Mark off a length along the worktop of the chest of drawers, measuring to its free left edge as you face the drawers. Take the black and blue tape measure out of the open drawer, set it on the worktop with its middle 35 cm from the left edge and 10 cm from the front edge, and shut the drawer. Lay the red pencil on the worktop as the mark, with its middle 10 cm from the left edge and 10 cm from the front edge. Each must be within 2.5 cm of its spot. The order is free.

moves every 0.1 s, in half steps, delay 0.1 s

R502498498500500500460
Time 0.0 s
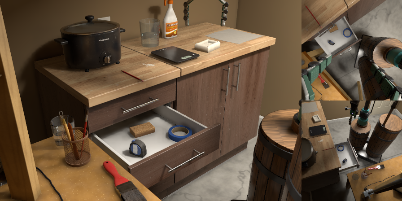C526 R550572547500600500599500489116

R490506506502496500460
R472518518504490502460
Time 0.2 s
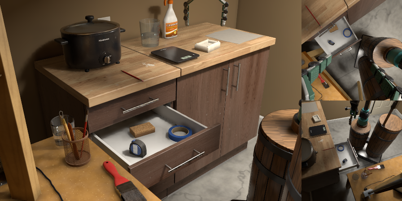C526 R549573548500600501600500490115

R450532532506482502460
R432544542508474502460
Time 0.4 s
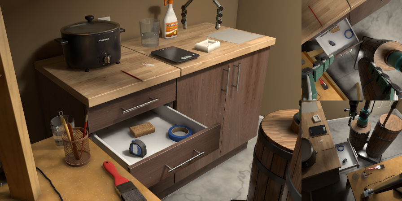C526 R544577551499600502600501497094

R422552548508470502460
R420552550510470504460
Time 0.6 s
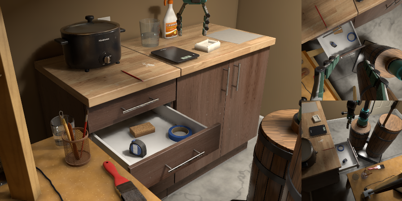C526 R535583556498600505600501508065

R418552552510470504461
R418552550510470504500
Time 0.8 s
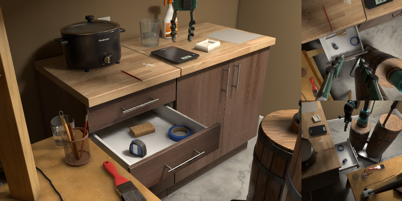C526 R526589562496600508598502519036

R420552550510470504500
R422552550510470504500
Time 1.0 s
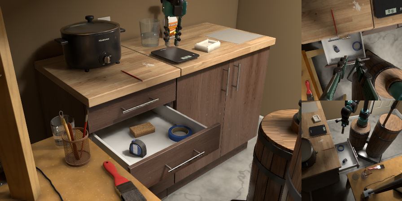C526 R517595568494599511595502531026

R420552550510470504500
R420554550512470504500
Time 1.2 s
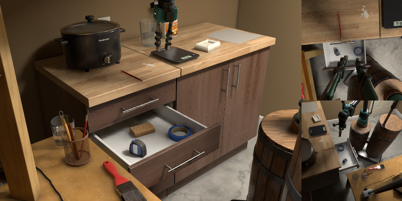C526 R508601573492599514591502541026

R422556550512472504500
R422558548510472504500
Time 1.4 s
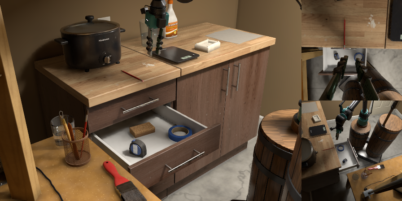C526 R499608579489598517586501551026

R424560546508476504500
R430564544506484504500
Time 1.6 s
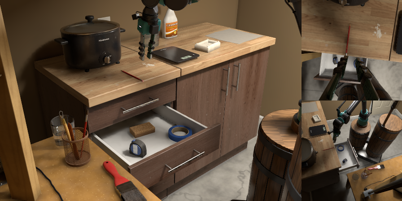C526 R490615584487597518581500559026

R440564538
R452562530500496502500
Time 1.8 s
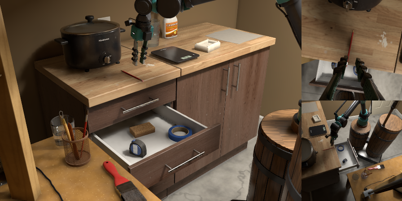C526 R483622589486597519579500562026

R466552520
R480538512
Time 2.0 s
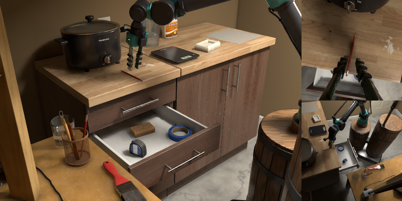C526 R479629592485597518578500562026

R490522506
hold
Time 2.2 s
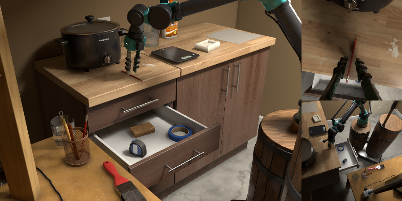C526 R478632592485597518578500562026

hold
hold
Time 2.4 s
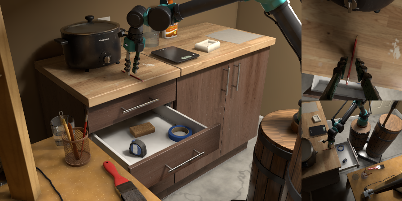C526 R478632592485597518578500562026

hold
R502496498
R504494498
hold
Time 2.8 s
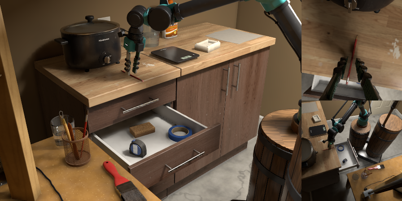C526 R478632592485597518578500562026

R502494498
hold
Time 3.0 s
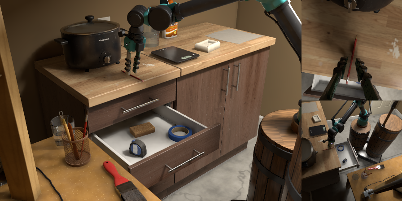C526 R478632592485597518578500562026

hold
hold
R502500502
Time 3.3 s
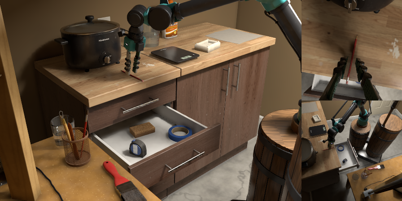C526 R478631592485597518578500562026

R500504504
R500506504
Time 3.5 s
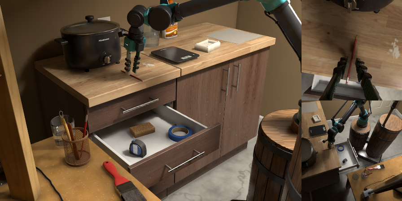C526 R478632593485597518578500562026

R502508500
R502508500
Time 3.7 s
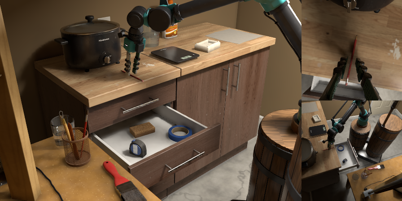C526 R478633593485597518578500562026

R502508498
R502508498
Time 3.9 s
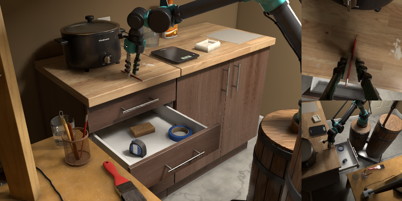C526 R478635593485597518578500562026

R502508498
R502496498
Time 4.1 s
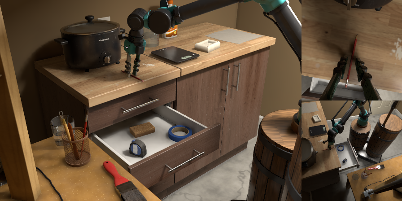C526 R478635593485597519578500562026

hold
R502498500
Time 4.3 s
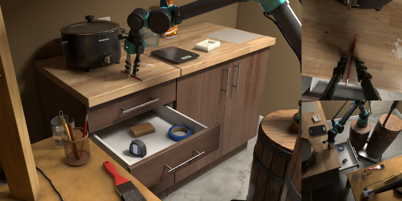C526 R478635593485597519578500562026

hold
hold
hold
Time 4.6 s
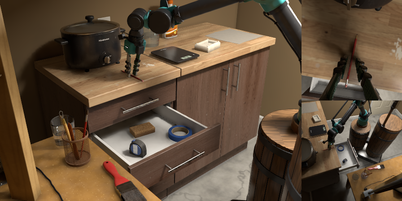C526 R478635593485597518578500562026

R500498498500500500474
hold
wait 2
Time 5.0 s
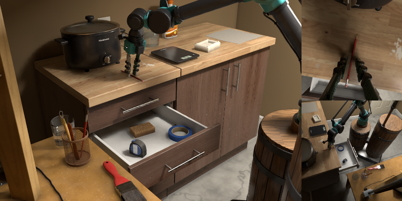C526 R478635593485597518578500562026

hold
R502496500
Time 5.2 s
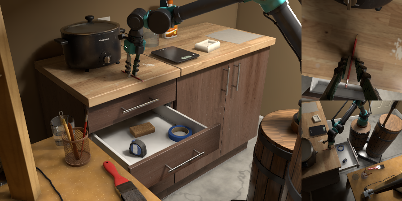C526 R478635593485597518578500562013

hold
hold
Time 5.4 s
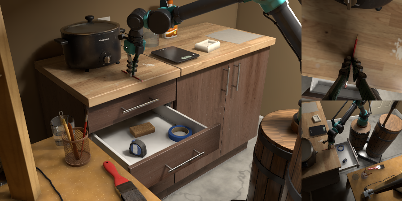C526 R478635593485597518578500562006

hold
hold
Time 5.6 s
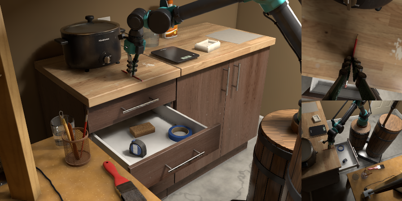C526 R478635593485597518578500562005

R492482492
R478466484
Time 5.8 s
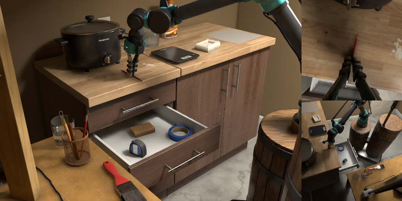C526 R478635593485597518578500562005

R458458470502500500500
R442460460
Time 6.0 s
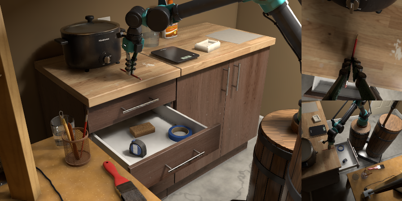C526 R474631591485597518578500562005

R430472452
R422488448
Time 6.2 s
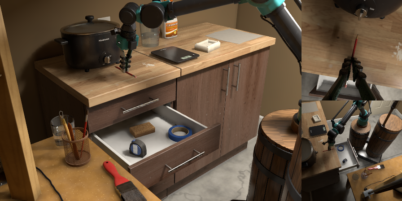C526 R467627586486597519578499562005

R420498446
R426506450
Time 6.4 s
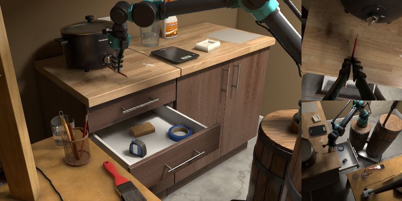C526 R458626581486597519578499562005

R438514458
R450518466
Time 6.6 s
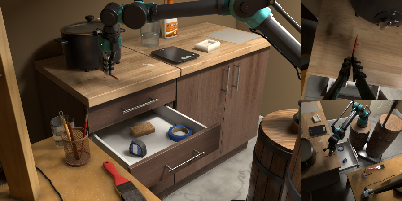C526 R449628574486597519578499562005

R466518478
R480516486
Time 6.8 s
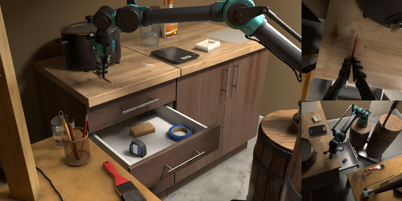C526 R445630572486597519578499562005

R492508492
hold
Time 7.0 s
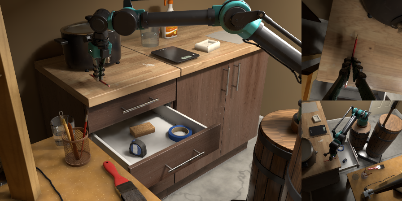C526 R443632571485597519578500562005

R502496498
hold
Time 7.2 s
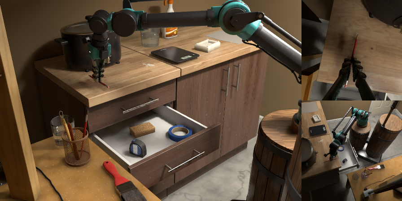C526 R443632571485597519578500562005

hold
R502504500
R502510500
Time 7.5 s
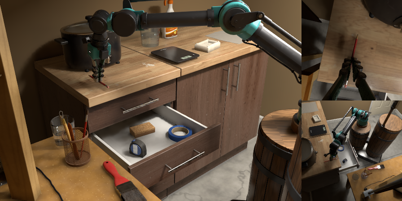C526 R443632571485597519578500562005

R502510500
R502508498
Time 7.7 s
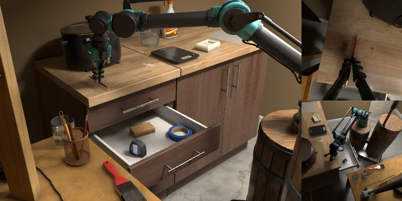C526 R443634571485597519578500562005

R500504498
hold
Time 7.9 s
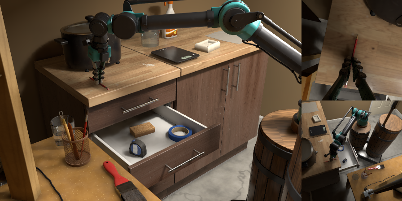C526 R443635571485597519578500562005

R502498500
hold
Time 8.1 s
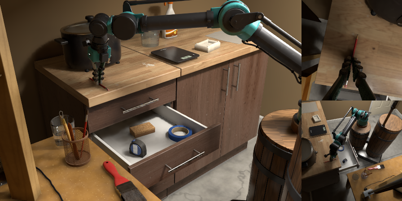C526 R443635571485597519578500562005

R502496500500500500516
hold
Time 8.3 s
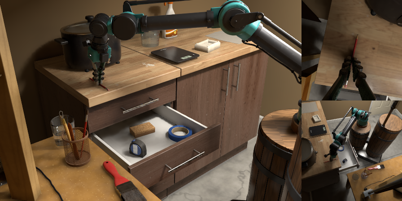C526 R443635571485597519578500562005

hold
hold
hold
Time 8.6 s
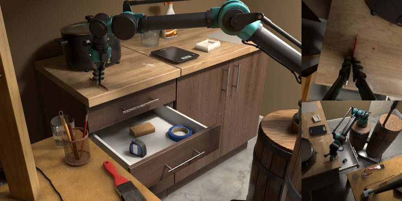C526 R443635571485597519578500562009

hold
hold
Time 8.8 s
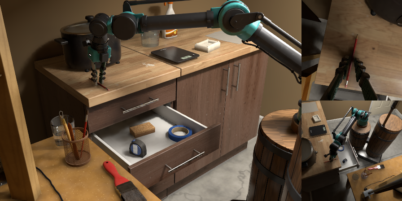C526 R443635571485597519578500562022

hold
R508476492500498500538
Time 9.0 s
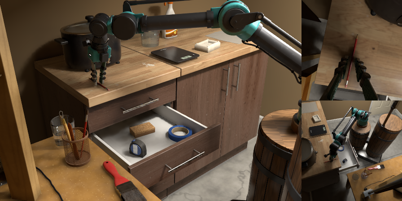C526 R443635571485597519578500562022

R516458484498494498500
R540454466496490496500
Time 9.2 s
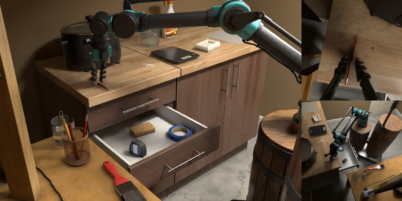C526 R444631569485597518577500564022

R564464450496488494500
R580476440496488494500
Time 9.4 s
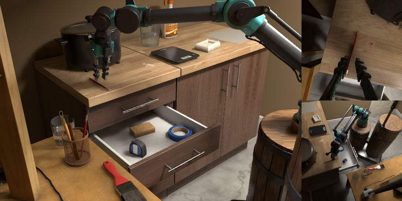C526 R451627564487598516574499567034

R584490440494488494500
R584500438494488492500
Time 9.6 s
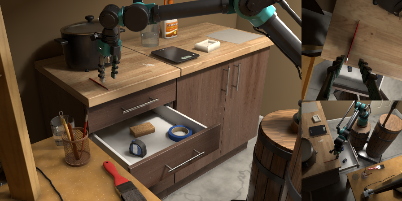C526 R460626558488598514571499571060

R586504438494488492500
R584518440494488492500
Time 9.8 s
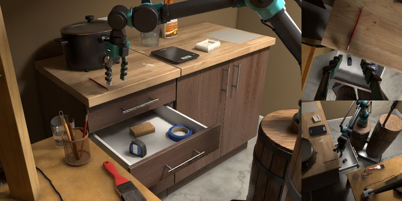C526 R469627551490599511567499574060

R578534444494486492500
R562558454494486492500
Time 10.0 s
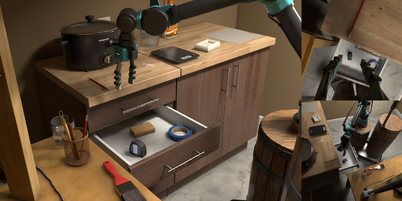C526 R478631545491599509563499577060

R548578466494488492500
R528592480494488492500
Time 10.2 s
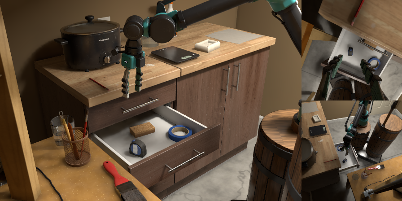C526 R483639541493600507560499580060

R514598490494488492500
R506600496494486492500
